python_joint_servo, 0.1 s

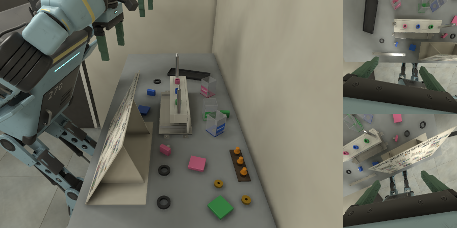R joints 149 25 -75 91 -59 115 -103, 414 -105 413, 1 0 -100, 0 -100 0, 110. L joints 166 44 -96 92 127 -115 55, 411 260 438, 1 -1 -100, 0 -100 1, 110. Torso joints 395. Base. Camera 731 -750 690, -17 78 -60, 98 21 0
right.servo_j([2.592, 0.435, -1.306, 1.584, -1.027, 2.009, -1.799])
right.gripper.move(0.110)
left.servo_j([2.893, 0.776, -1.671, 1.609, 2.223, -2.012, 0.956])
left.gripper.move(0.110)
torso.move(0.395)
base.move(0.000, 0.000, 0.000)

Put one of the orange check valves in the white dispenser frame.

right.servo_j([2.590, 0.435, -1.308, 1.579, -1.030, 2.009, -1.804])
left.servo_j([2.890, 0.772, -1.672, 1.604, 2.221, -2.012, 0.953])
base.move(0.032, -0.018, 0.036)
